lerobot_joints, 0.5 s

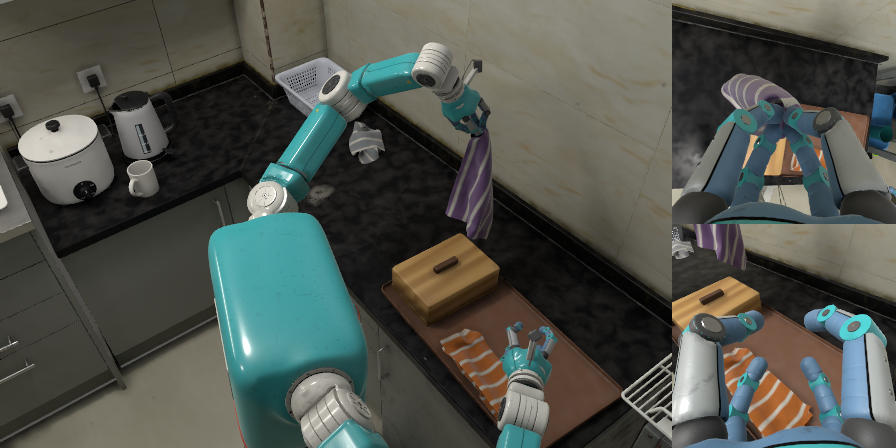R joints 38 84 -30 130 97 -19 127, 460 -193 255, 53 80 -28, 48 -56 -68, 47, tips 0 -30 123, 31 0 123, 0 31 123, -30 0 123. L joints 112 62 -57 89 -93 102 34, 537 236 453, 55 1 -84, 80 -30 52, 2, tips 0 7 123, 9 0 124, 0 -8 124, -6 0 124. Torso joints 331. Base. Camera -28 -786 1259, 15 71 -69, 96 -27 -7
{"right_j1.pos": 38.1, "right_j2.pos": 84.3, "right_j3.pos": -29.9, "right_j4.pos": 129.9, "right_j5.pos": 97.1, "right_j6.pos": -19.4, "right_j7.pos": 127.3, "right_grip.pos": 38, "right_thumb_x.pos": 0.0, "right_thumb_y.pos": -30.3, "right_thumb_z.pos": 123.5, "right_index_x.pos": 30.7, "right_index_y.pos": 0.0, "right_index_z.pos": 123.3, "right_middle_x.pos": 0.0, "right_middle_y.pos": 30.6, "right_middle_z.pos": 123.5, "right_ring_x.pos": -30.4, "right_ring_y.pos": 0.0, "right_ring_z.pos": 123.4, "left_j1.pos": 111.7, "left_j2.pos": 62.0, "left_j3.pos": -56.6, "left_j4.pos": 88.6, "left_j5.pos": -92.9, "left_j6.pos": 101.9, "left_j7.pos": 34.2, "left_grip.pos": 1, "left_thumb_x.pos": 0.0, "left_thumb_y.pos": 7.1, "left_thumb_z.pos": 122.9, "left_index_x.pos": 8.5, "left_index_y.pos": 0.0, "left_index_z.pos": 123.6, "left_middle_x.pos": 0.0, "left_middle_y.pos": -7.9, "left_middle_z.pos": 123.8, "left_ring_x.pos": -6.5, "left_ring_y.pos": 0.0, "left_ring_z.pos": 123.6, "t1.pos": 330.9, "forward.pos": 0.0, "left.pos": 0.0, "turn_left.pos": 0.0}

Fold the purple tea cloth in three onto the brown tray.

{"right_j1.pos": 37.5, "right_j2.pos": 81.9, "right_j3.pos": -33.3, "right_j4.pos": 131.3, "right_j5.pos": 81.6, "right_j6.pos": -17.0, "right_j7.pos": 139.1, "right_grip.pos": 38, "right_thumb_x.pos": 0.0, "right_thumb_y.pos": -30.4, "right_thumb_z.pos": 123.5, "right_index_x.pos": 30.8, "right_index_y.pos": 0.0, "right_index_z.pos": 123.3, "right_middle_x.pos": 0.0, "right_middle_y.pos": 30.7, "right_middle_z.pos": 123.4, "right_ring_x.pos": -30.5, "right_ring_y.pos": 0.0, "right_ring_z.pos": 123.3, "left_j1.pos": 115.3, "left_j2.pos": 52.1, "left_j3.pos": -58.5, "left_j4.pos": 84.2, "left_j5.pos": -94.0, "left_j6.pos": 102.1, "left_j7.pos": 56.5, "left_grip.pos": 0, "left_thumb_x.pos": 0.0, "left_thumb_y.pos": -26.7, "left_thumb_z.pos": 91.6, "left_index_x.pos": -35.4, "left_index_y.pos": 0.0, "left_index_z.pos": 72.8, "left_middle_x.pos": 0.0, "left_middle_y.pos": 36.1, "left_middle_z.pos": 72.1, "left_ring_x.pos": 34.5, "left_ring_y.pos": 0.0, "left_ring_z.pos": 73.7, "t1.pos": 330.6, "forward.pos": 0.0, "left.pos": 0.0, "turn_left.pos": 0.0}
